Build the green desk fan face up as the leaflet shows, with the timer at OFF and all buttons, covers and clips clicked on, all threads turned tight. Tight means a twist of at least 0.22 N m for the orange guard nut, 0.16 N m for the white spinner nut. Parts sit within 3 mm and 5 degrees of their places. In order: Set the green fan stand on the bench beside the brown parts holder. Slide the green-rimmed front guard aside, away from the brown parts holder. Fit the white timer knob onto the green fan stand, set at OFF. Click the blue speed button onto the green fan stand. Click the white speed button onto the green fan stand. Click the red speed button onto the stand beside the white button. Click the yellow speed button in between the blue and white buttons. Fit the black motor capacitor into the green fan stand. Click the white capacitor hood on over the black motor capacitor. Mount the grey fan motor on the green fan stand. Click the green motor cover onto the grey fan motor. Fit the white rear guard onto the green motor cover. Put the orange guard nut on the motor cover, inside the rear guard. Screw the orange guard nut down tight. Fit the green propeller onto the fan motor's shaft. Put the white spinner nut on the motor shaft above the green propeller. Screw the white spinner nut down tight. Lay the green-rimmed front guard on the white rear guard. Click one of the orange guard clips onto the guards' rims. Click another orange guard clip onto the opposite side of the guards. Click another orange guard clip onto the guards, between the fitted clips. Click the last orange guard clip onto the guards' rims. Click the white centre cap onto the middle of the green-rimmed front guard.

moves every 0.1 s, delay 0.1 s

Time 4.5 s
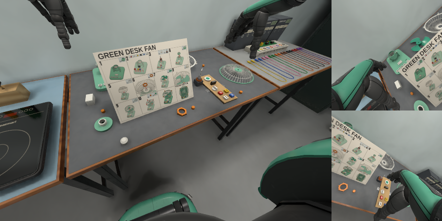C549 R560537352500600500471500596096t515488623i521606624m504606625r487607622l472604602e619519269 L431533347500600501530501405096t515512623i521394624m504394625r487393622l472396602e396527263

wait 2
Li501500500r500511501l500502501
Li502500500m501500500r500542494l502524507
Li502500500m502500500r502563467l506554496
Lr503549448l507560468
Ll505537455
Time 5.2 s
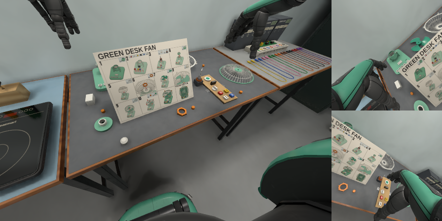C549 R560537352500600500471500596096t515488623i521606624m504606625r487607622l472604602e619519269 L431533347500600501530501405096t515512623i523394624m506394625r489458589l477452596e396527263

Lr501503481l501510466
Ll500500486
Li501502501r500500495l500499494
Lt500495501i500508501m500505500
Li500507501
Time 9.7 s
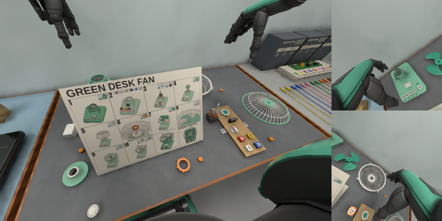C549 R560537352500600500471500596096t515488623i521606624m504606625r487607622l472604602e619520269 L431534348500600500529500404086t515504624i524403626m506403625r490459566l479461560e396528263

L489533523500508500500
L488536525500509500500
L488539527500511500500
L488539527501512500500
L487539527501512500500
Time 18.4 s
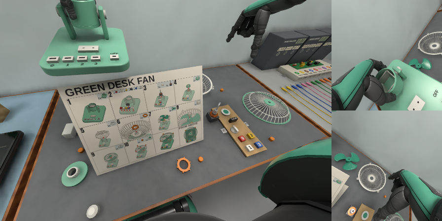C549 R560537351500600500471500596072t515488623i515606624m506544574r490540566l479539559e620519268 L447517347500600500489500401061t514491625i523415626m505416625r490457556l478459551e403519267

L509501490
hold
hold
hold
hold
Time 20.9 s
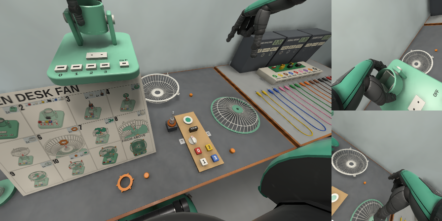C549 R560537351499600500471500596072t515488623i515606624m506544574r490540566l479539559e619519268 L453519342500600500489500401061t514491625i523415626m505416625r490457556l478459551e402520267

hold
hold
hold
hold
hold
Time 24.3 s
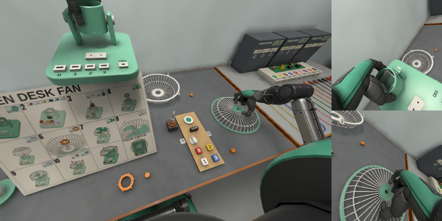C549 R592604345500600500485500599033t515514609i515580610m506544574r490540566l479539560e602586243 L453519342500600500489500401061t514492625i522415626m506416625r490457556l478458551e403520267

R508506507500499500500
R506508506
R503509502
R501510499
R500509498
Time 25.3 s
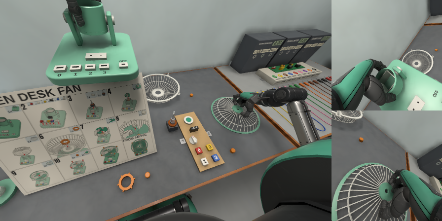C549 R594609347500600500484500599029t516517607i516578607m506544574r490540566l479539560e601587244 L453519342500600500489500401061t514491625i522415626m506416625r490457556l478458551e403520267

Rt502524493i504477490m500500497r500500497l501500497
Rt504531489i506471486
R500502498t503529490i505472487m500500497r500500497l501501497
R500499499500500500500t503528490m500500497r500500497l501501497
R500495499t503526489i505473487m500500497
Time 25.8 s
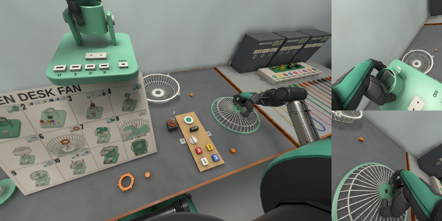C549 R594609347500600500484500599027t516519607i516578608m506544570r490540562l479539556e601587244 L453519342500600500489500401061t514492625i522415626m506416625r490457556l478458551e403520267

R500490499t504529488i506471485m500500497r500500497l500500498
R500487499t504528487i506473486m500500497l500500498
Rt502523490i504477490m500500497r500501497l500500498
R500495499t502519492i499481492m500500497r500501497l500501498
R501498499t504513495i494486494m500500497l500501498
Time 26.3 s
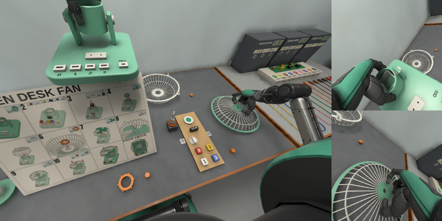C549 R594606347500600500484500599009t516530605i521564604m506544565r490540558l479540553e602586245 L453519342500600500489500401061t514492625i522415626m506416625r490457556l478458551e403520267

Rt499484504i496516506m500500506r500499505l500499504
hold
Rt499488503i498511504m500500506
Rm500500505r500500502l500500502
Rt500498500i500502500r500500502l500500502
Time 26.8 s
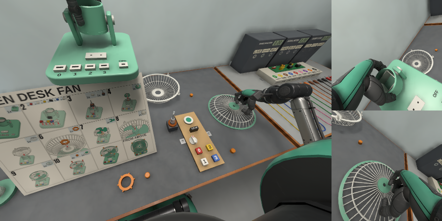C549 R594605347500600500484500599024t516520606i516574608m506543572r490540563l478539556e602586245 L453519342500600500489500401061t514492625i522415626m506416625r490457556l478458551e403520267

Rt499493503i499506503r500500502
Rr500500502l501500502
hold
Rr500501502
R498499503l500500501
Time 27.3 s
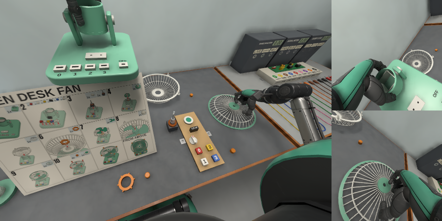C549 R594606347500600500484500599033t516513609i515580611m506543574r490540565l479539559e602586245 L453519342500600500489500401061t514492625i522415626m506416625r490457556l478458551e403520267

R496500508
R495501511
R494501512
R496503508
R498506503
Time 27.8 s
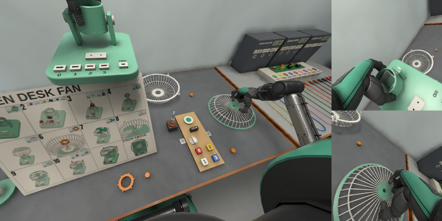C549 R591606352500600500484500599033t516513609i515580611m506543574r490541566l479539560e602585249 L453519342500600500489500401061t514492625i522415626m506416625r490457556l478458551e403520267

R500509499
R500510498
R500507499
Rt500502499i500499499
Rt501506498i501495498
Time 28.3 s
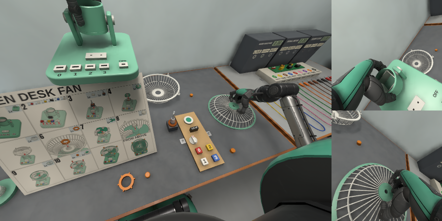C549 R591609353500600501484499599033t515514609i515580609m506543574r490541566l479539560e602586249 L453519342500600500489500401061t514492625i522415626m506416625r490457556l478458551e403520268

hold
Rt500502500i500498500
Rt501505499i501495499m500500498r500500498l500500498
Rt501509498i501492498m500500497r500500497
Ri501491498m500500497l501500497
Rm500500497r499500497
Rm500500497r499500497l501501497
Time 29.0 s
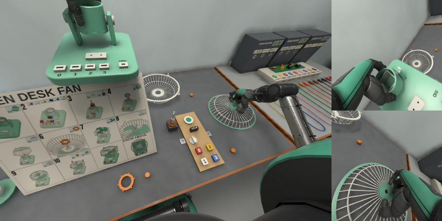C549 R591610353500600501484499599026t516519606i516577607m506543570r490540563l479539557e602586249 L453519342500600500489500401061t514492625i522415626m506416625r490457556l478458551e403520267

Rm500500497r500500497
Rm500500497r500500497l500500498
Rm500500497r500501497l500500498
R498503508
R494502520m500500497r500501497l500501498
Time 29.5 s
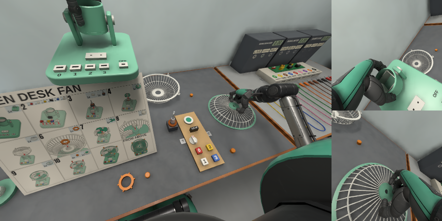C549 R591610353500600500484500599026t516519606i516576607m506543566r490541559l479540553e602586249 L453519342500600500489500401061t514491625i522415626m506416625r490457556l478458551e403520267

R491502531
R490502537
R490502538m500501499r500501499l500501499
R490502537
R489502537
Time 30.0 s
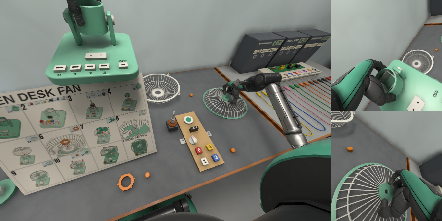C549 R587610370500600500484500599026t516519607i516576607m506544563r490542556l478541551e601583264 L453519342500600500489500401061t514492625i522415626m506416625r490457556l478458551e403520267

R489502538
R489502538
R489502537
R489502537
R489502537
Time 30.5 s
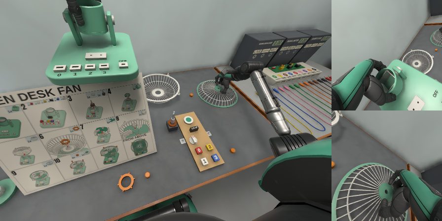C549 R581610389500600500484500599027t516519607i516576607m506544563r490542556l478542551e594578282 L453519342500600500489500401061t514491625i522415626m506416625r490457556l478458551e403520267

R489502536
R490502534
R493502523
R497502510 Lt508440475
hold
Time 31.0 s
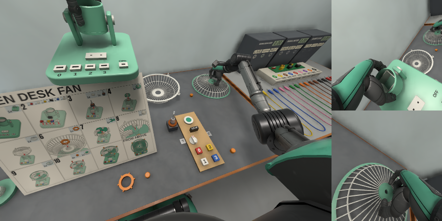C549 R577610405500600500484500599027t516519607i516576607m506544563r490542556l478542551e582571298 L453519342500600500489500401061t514492625i522415626m506416625r490457556l478458551e403520267

hold
Ri501492498m500501500r499501499
Rt500503499i501496499r500501500
Rt500499500i500500501m500499500r500499500
Ri500501500m500499500r500499500
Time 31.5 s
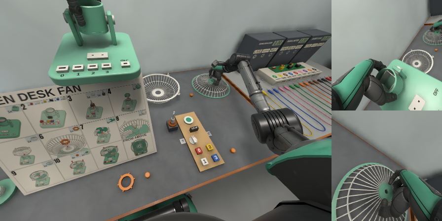C549 R577610405500600500484500599027t517519606i516576607m506545563r490543556l478542551e582571298 L453519342500600500489500401061t516492625i522415625m506416625r490457556l478458551e403520267

Rt499498501i499502501
Rt499497501i499503502 Lt504440476m500531491
Rt500497502
Ri499503502
Rt500497501i499503502
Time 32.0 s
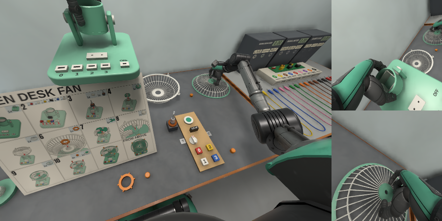C549 R577609405500600501484500599029t516517607i516578608m506544563r490542556l478542551e582571298 L453519342500600500489500401061t515491625i522415625m506416625r490457556l478458551e403520267

Rt500497501i499503502
Rt500496501i499503502
R501503499i499503502
Rt501498501
hold
R501503498i500503501
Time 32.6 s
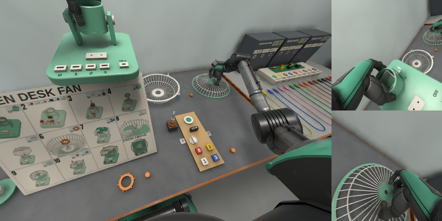C549 R577609405500600501484499599032t516514608i515579609m506544563r490542556l478542551e582571298 L453519342500600500489500401061t514491625i522415625m506416625r490457556l478458551e403520267

R501498498i499503501
R501490498t500500501
R501478492t500501500
R501466482500499500500i500499499m500500504r500500503l500499501
R501461471500498500500t499500500i500498499m500500506r500499504l501498505
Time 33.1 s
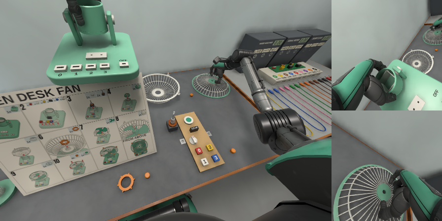C549 R577604403500600500484500599033t516514609i515582610m506544563r490542556l478542551e583570297 L453519342500600500489500401061t514491625i522415625m506416625r490457556l478458551e403520267

R502460464500498501500t499500500m500500506r500499507l500499504
R502461461500498501500m500500506l500499503
R501462460499498500500m500499505r500499504l500500502
R501463459499497500500r500500502
R501463457m500500502r500500502l501500502
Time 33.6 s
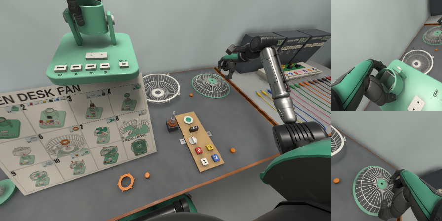C549 R577582383500600501480499598032t516515609i515580609m506543573r490540564l478540557e596572285 L453519342500600500489500401061t514491625i522415625m506416625r490457556l478458551e403520267

R501464456499497501500
R501464457499497500500r500500501l500500502
R501464457499497500500e509499490
R501464457499497500500
R502465456499497501500e514492489
